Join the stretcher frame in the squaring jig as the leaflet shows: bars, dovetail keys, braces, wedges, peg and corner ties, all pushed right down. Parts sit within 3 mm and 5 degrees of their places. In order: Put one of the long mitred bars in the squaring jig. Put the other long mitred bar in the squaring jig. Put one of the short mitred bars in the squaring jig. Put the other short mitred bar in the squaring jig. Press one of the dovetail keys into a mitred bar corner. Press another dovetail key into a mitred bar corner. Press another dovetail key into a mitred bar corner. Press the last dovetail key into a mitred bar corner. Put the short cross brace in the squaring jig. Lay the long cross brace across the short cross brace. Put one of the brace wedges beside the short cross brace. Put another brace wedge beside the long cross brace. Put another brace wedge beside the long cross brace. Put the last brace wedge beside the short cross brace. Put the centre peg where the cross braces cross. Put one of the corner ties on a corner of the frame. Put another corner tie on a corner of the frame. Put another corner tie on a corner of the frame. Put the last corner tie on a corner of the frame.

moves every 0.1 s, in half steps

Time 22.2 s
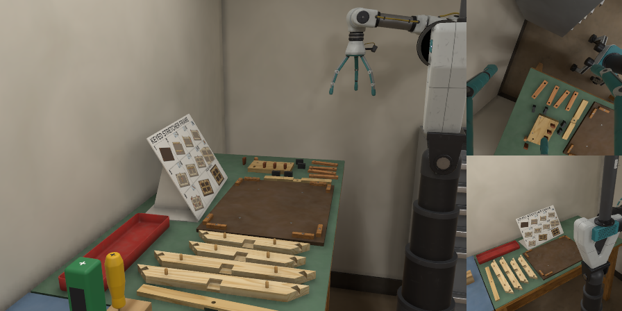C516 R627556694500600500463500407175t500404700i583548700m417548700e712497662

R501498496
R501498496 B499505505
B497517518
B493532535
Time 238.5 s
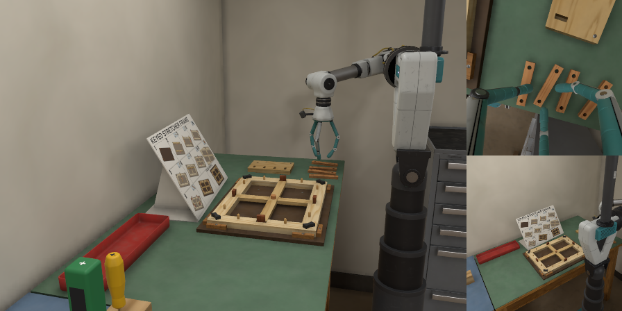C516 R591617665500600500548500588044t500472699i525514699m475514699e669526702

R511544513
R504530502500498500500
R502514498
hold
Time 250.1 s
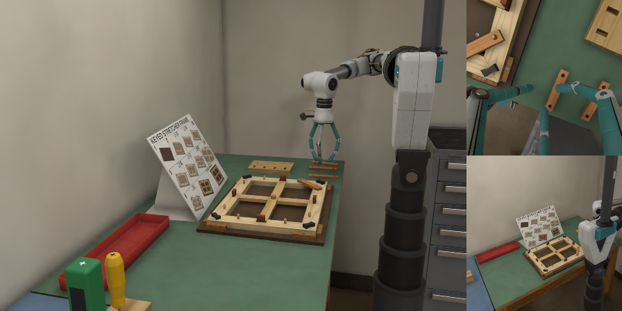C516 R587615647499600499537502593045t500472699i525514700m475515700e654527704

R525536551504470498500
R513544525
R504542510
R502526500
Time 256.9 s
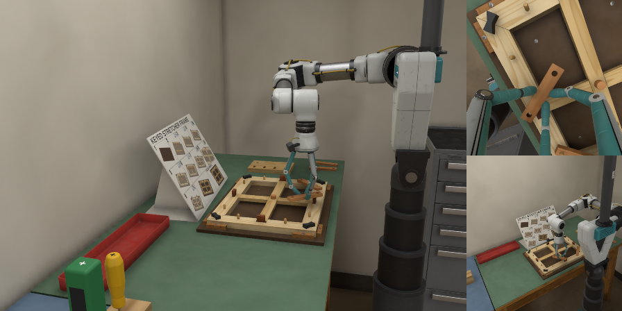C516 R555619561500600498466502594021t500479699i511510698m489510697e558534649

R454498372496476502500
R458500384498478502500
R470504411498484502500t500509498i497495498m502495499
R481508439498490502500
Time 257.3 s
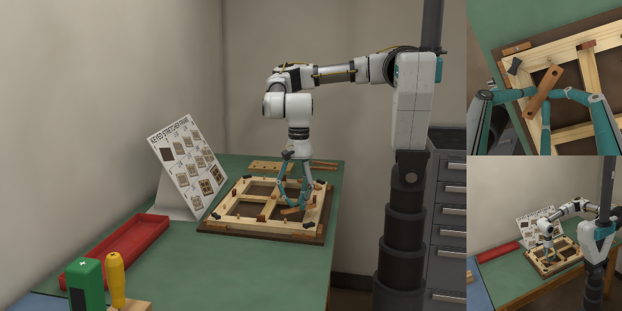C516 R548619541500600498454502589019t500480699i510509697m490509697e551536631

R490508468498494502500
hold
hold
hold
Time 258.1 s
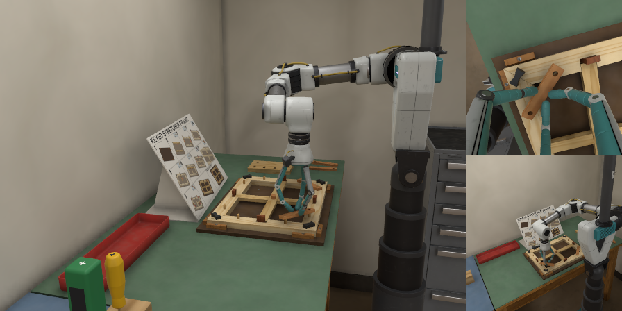C516 R546621537498600504451496587019t500481699i509510697m490510697e549535622

R505500488528498509500
R504504492520500507500
R502508496510500504500
R500510498
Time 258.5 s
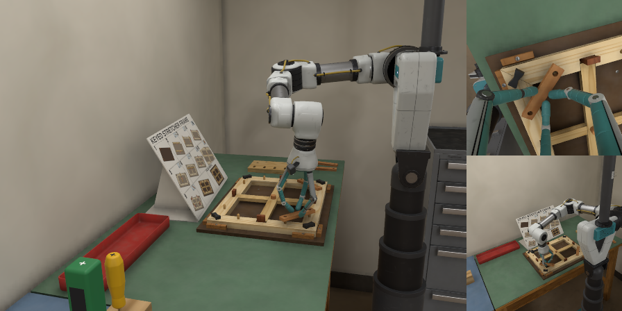C516 R547621536494598517451482586019t500481699i509510697m490510697e548532611

hold
hold
hold
hold
R502504500
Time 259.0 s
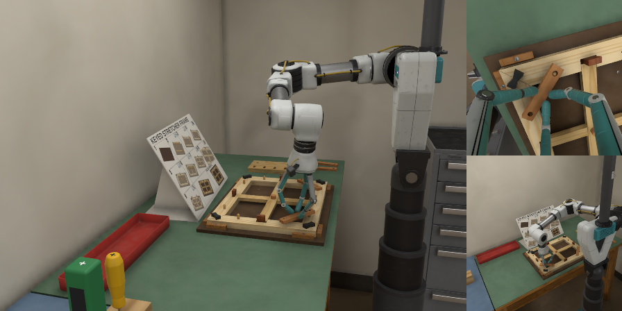C516 R547622537494598517451482585019t500481699i509510697m490510697e548532611

R502510500
R502514498
R502514498t500506499i499496499m502496499
Rt500502500i500499500m501499500
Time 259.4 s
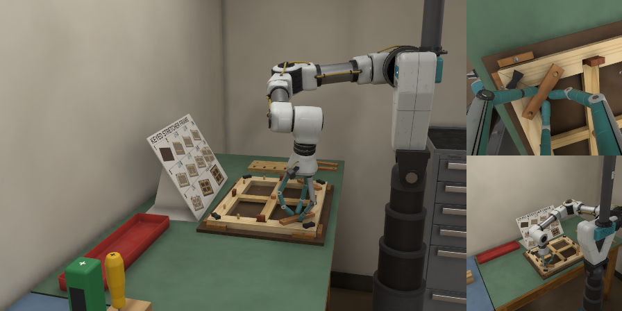C516 R547624537494598517451482585019t500481699i509510697m490510697e548534611

Rt500499500i501500500m499500500
Rt500498500i502500500m498501500
Rt500498500i503501501
Rt500498500i504501501m497501500
Rt500494500i510504502m493503501
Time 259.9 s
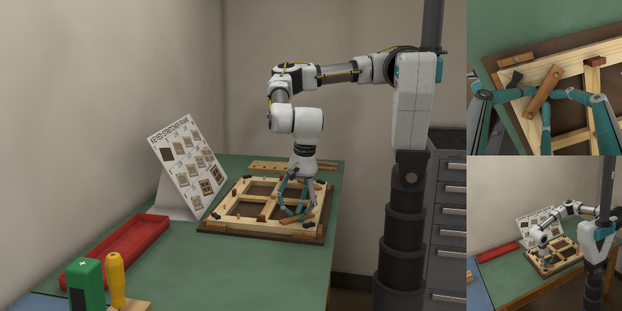C516 R547625537494598517451482585024t500479699i511512697m487511697e548534611

Rt500492501i513504502m491503502
Rt500490501i512503502m492502502
Rt500491501i506500501m495501501
Rt500491501m497500500
Rt500492501m498500500
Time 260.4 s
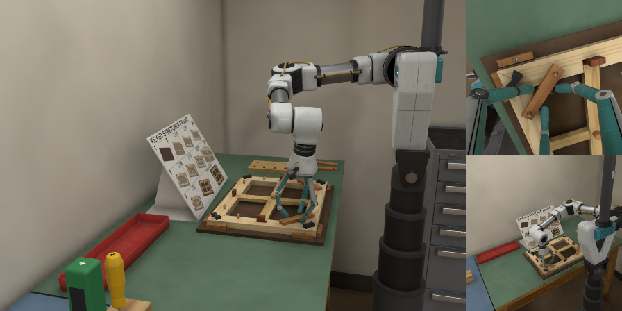C516 R547625537494598517451482586041t500473698i524514699m478514699e548534611

Rt500493502
Rt500493502
hold
Rt500493502
hold
R502494496
R502478496
R506458510t500493501i501500500m498501500
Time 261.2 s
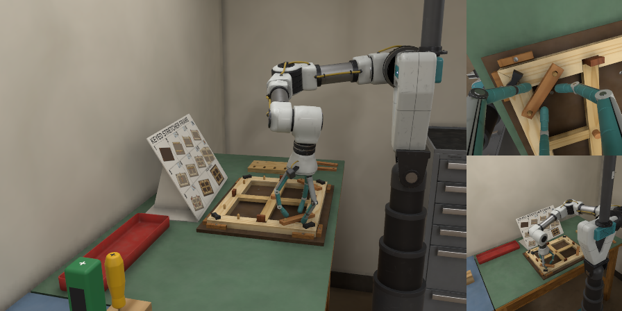C516 R547624537494598517451482586045t500468700i524514699m477514699e548533611

R514440531500504500500t500501500
R523444565498510500500t500506499
R533462597498516498500t500507499
R540484620496520498500
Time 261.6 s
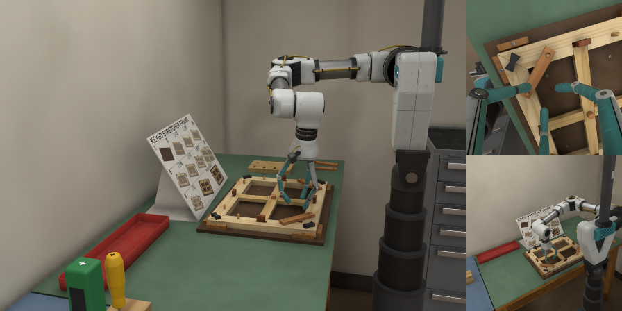C516 R550615545495599516455483588046t500470700i525514699m475515699e549528621

R544494630496522498500
R547498632496522498500
R547498632498522498500
R547500632498522498500e561488639
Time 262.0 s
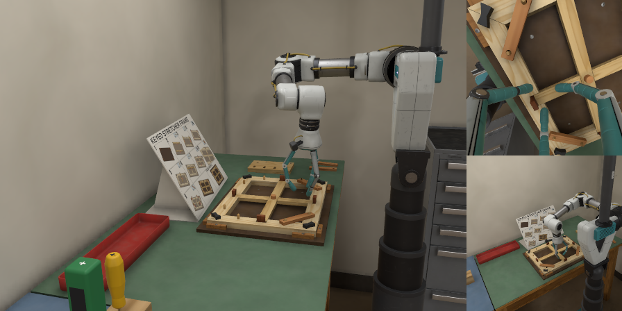C516 R557614568497599514466486593045t500471700i525514699m475515699e555527645

R544498630496522498500
R544498630496522498500
R546498630496522498500
R546498630498520498500
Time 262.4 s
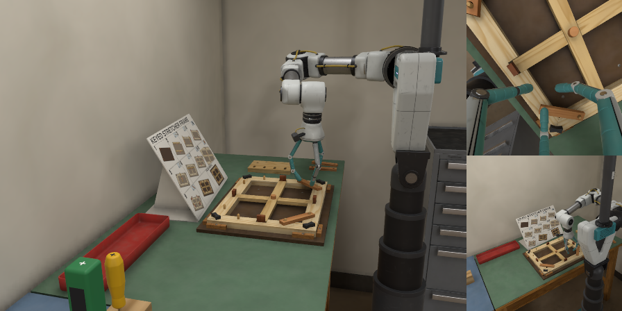C516 R565615590499599511479489597045t500471700i525514699m475515699e569526669

R546498630498520498500
R544498630498522500500
R544498630496522500500e670494616
R546498630496522500500e683494601
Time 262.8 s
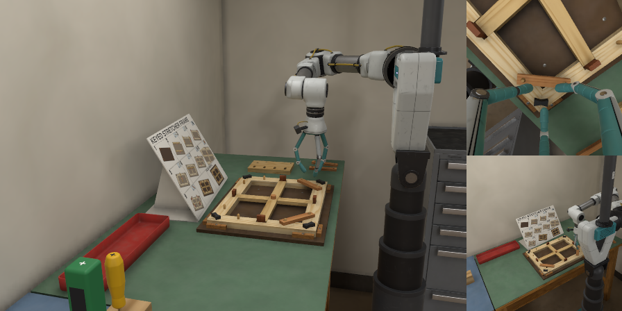C516 R572615613500600508491492599045t500471700i525514699m475515699e594525690

R546498630496522500500e694492585
R546498630496520500500
R544498628496520500500
R546498628496520500500
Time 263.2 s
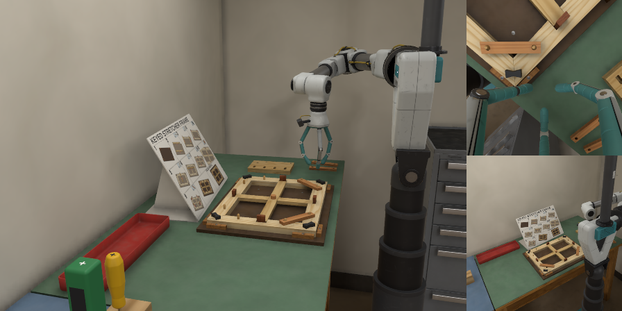C516 R580615635501600505503495600045t500471700i525514699m475515699e627524703

R546498630498522500500
R546498630498522502500
R546498630498522502500
R544498628498522502500
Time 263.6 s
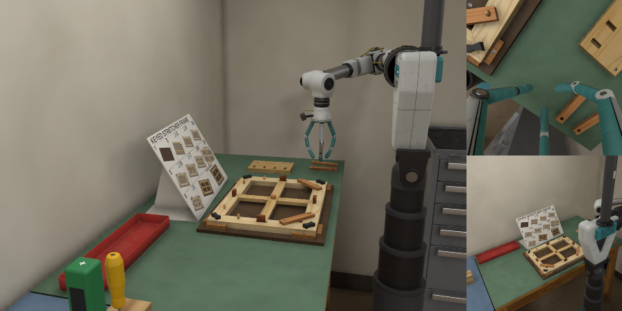C516 R588615657501600502516498599045t500471700i525514699m475515699e659526704

R544498626498520500500e638510465
R537508610498518500500e609512469
R530524585498514502500
R519538553
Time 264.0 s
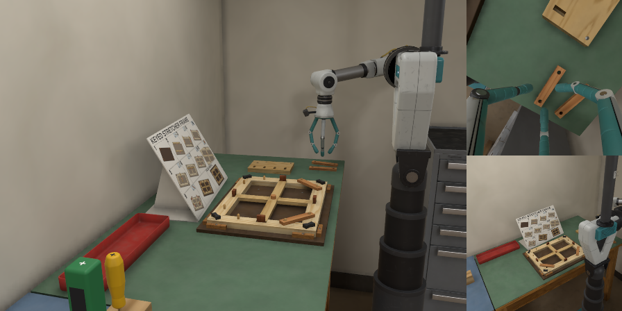C516 R594616675500600500525500597045t500471700i525514699m475515699e678528699

R509544526500504500500
R502536508
R502522498
R502508496
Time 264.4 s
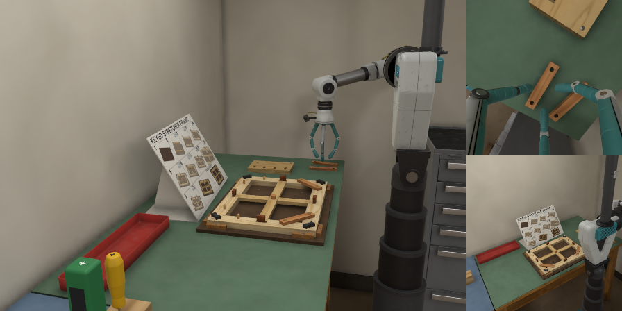C516 R595622680500600500528500596045t500471700i525514699m475515699e679528698

hold
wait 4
R500496496
hold
hold
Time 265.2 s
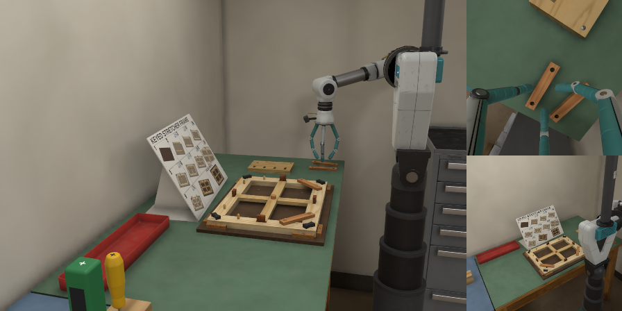C516 R595623680500600500528500596045t500471700i525514699m475515699e679528698

R500510498
R502522496
R502534496
R502538496
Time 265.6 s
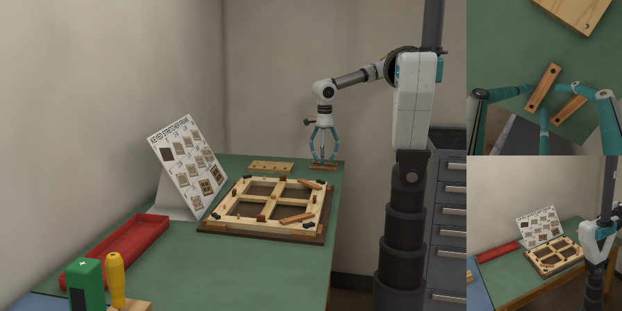C516 R595627680500600500528500596045t500471700i525514699m475515699e678528699

R502538496
R502534496
R500524498
R502516498
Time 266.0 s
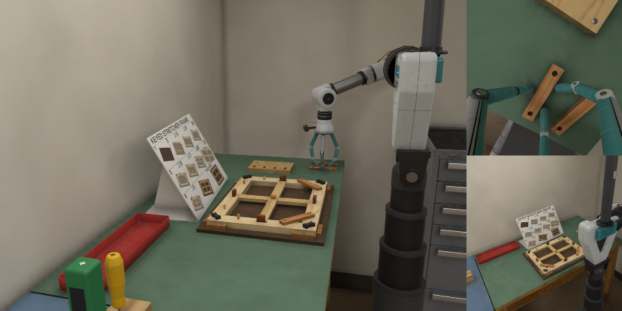C516 R595633680500600500528500596045t500471700i525514699m475515699e676528700

hold
hold
hold
Rt500505500i496498500m503498500
hold
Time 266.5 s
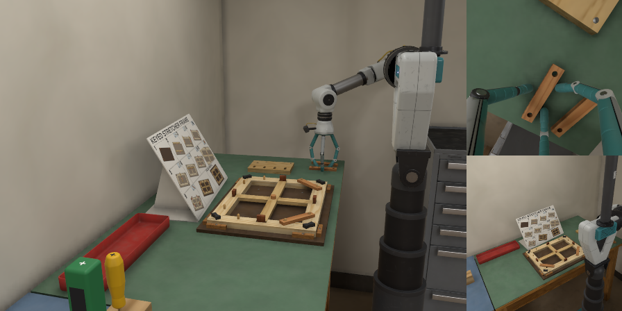C516 R595633680500600500528500596044t500472700i524514699m476514699e675528700

Rt500505500m503498500
Rt500504500i496498500m503498500
Rt500501500i500500501m499500500
Rt500505499i494497499m505497499
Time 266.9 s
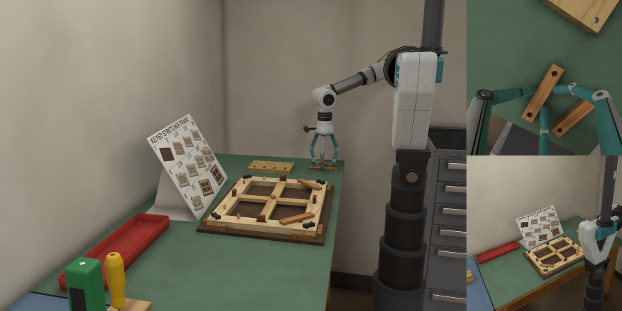C516 R595633680500600500528500596034t500478700i520512699m479512699e675528700

Rt500509497i489494497m511494497
hold
Rt500509498i494494498m507494498
Rt500509498i499493499m501494500
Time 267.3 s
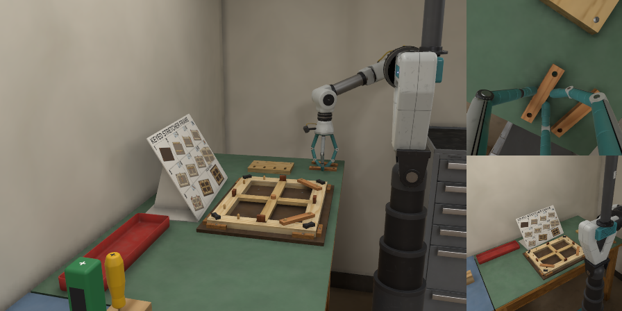C516 R595634680500600500528500596022t500480699i512510698m488510697e675528700

Ri501493499m499494500
R500494498i501492499m499493500
R500490498i496495498m503495498
R500486498
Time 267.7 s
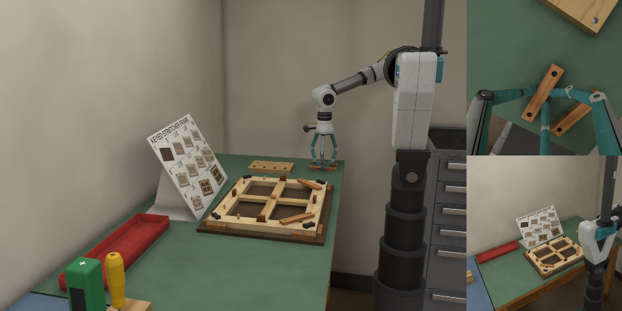C516 R595633680500600500528500596022t500479699i512510698m488510698e675528700

R502478496
R502470496
R500456496
R500440498
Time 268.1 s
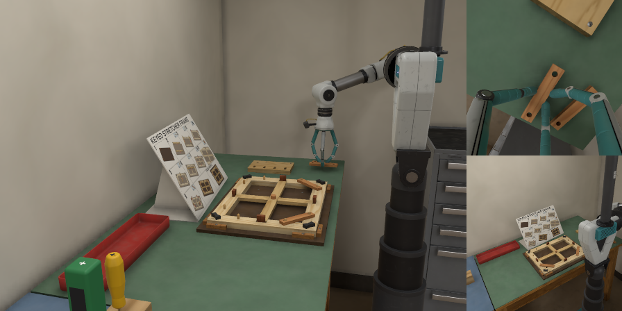C516 R595628680500600500528500596022t500480699i511510697m488510697e677527699

R502436498e527504489
R502442498
R502460496
Ri498494499
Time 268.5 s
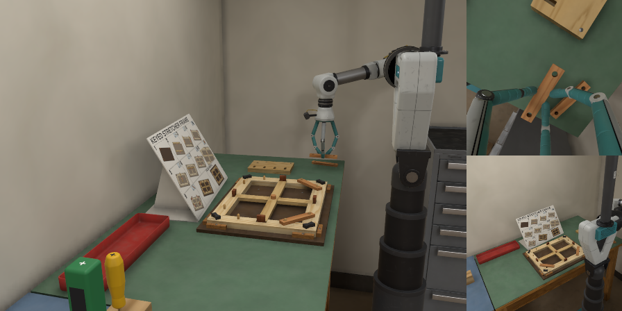C516 R595619680500600500528500596022t500480699i511510697m488510697e680528698

hold
hold
hold
R487496489502498500500
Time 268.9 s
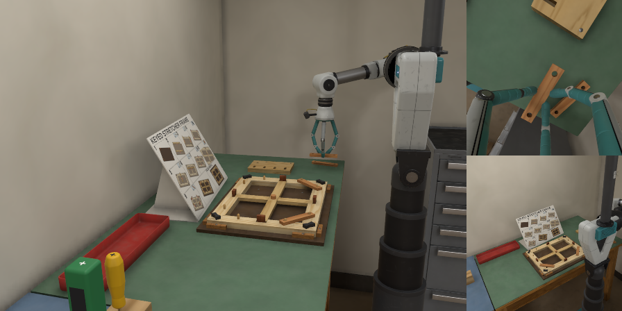C516 R595619680500600500528500596022t500480699i512510698m488510697e680528698

R473496477500492500500
R448496459500484500500
R425498444500478500500
R406498430500474500500
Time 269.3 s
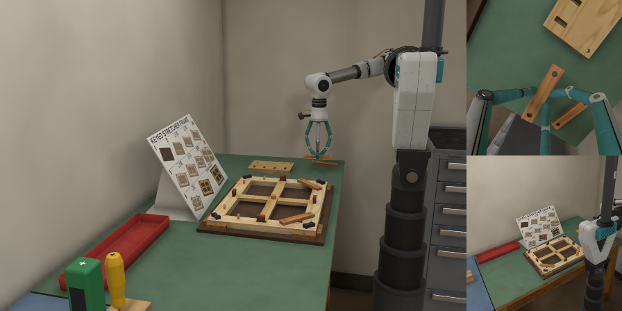C516 R586619673500600500519500598022t500480699i512510698m488510697e670527701

R398498421498470500500
R394498417498468500500
R392498417498468500500e354492507
R392498417498468502500e354490495
